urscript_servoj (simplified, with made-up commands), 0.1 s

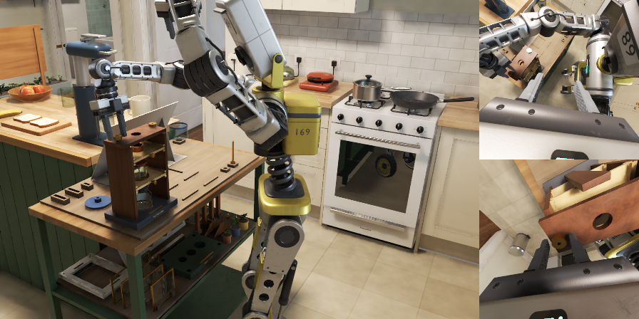R joints 104 -11 -93 29 -65 101 83, 520 56 333, -17 15 -97, -64 -77 0, 39. L joints 139 39 -74 77 151 -107 -23, 285 120 656, -7 -57 -82, -99 13 0, 60. Torso joints 481. Base. Camera 130 1378 804, 0 -92 -38, -100 0 1
right: servoj([1.8205, -0.1952, -1.6174, 0.5061, -1.1352, 1.7697, 1.4482])
right: rq_move(164)
left: servoj([2.4330, 0.6763, -1.2989, 1.3473, 2.6278, -1.8739, -0.3993])
left: rq_move(117)
set_torso([0.481])
set_base([0.000, 0.000, 0.0000])

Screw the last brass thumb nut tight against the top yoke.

right: servoj([1.8155, -0.3546, -1.6458, 0.2199, -1.1783, 1.8740, 1.0040])
left: servoj([2.4326, 0.6763, -1.2990, 1.3485, 2.6279, -1.8726, -0.3991])
set_base([0.000, 0.000, 0.0004])
